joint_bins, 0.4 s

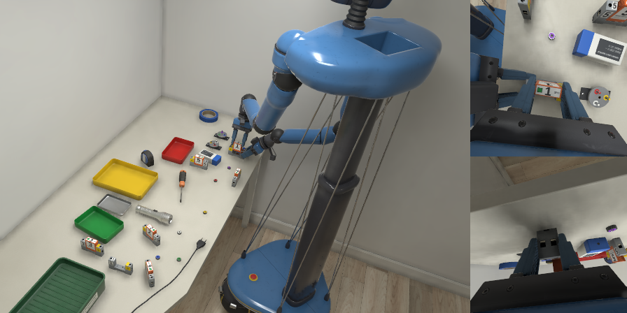R joints -35 -7 79 -5 -30 6, 441 27 831, 57 35 -74, -53 85 0, 35. L joints -27 22 61 -10 -100 -32, 472 61 890, -18 28 -94, 85 53 0, 45. Torso joints 831. Base. Camera -879 1243 2158, 60 -52 -60, -58 -81 12

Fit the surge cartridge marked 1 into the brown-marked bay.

128 128 128 128 128 128 3 128 129 121 128 133 129 95 128 128 128 128
